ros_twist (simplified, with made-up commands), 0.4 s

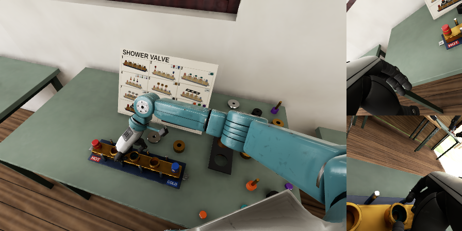R 424 26 55, -2 -4 -100, -26 97 -3, 26, tips 17 19 106, 16 75 107, 6 44 74. L 346 393 179, 0 0 -100, -99 15 0, 29, tips 15 -25 124, 24 -69 125, 7 -69 126. Base. Head -19 50. Camera 111 -25 621, 61 -20 -77, -32 -95 0

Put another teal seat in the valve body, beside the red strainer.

right_twist: {linear: {x: -0.007, y: -0.107, z: 0.062}, angular: {x: 0.02, y: -0.01, z: -0.14}}
right_gripper: {position: 0.026}
right_thumb: {thumb_x: 0.000, thumb_y: 0.000, thumb_z: 0.000}
right_index: {index_x: 0.000, index_y: 0.000, index_z: 0.000}
right_middle: {middle_x: 0.000, middle_y: 0.000, middle_z: 0.000}
left_twist: {linear: {x: 0.000, y: 0.000, z: 0.000}, angular: {x: 0.00, y: 0.00, z: 0.00}}
left_gripper: {position: 0.029}
left_thumb: {thumb_x: 0.000, thumb_y: 0.000, thumb_z: 0.000}
left_index: {index_x: 0.000, index_y: 0.000, index_z: 0.000}
left_middle: {middle_x: 0.000, middle_y: 0.000, middle_z: 0.000}
cmd_vel: {linear: {x: 0.000, y: 0.000}, angular: {z: 0.000}}
head: {pan: 0.00, tilt: 0.00}
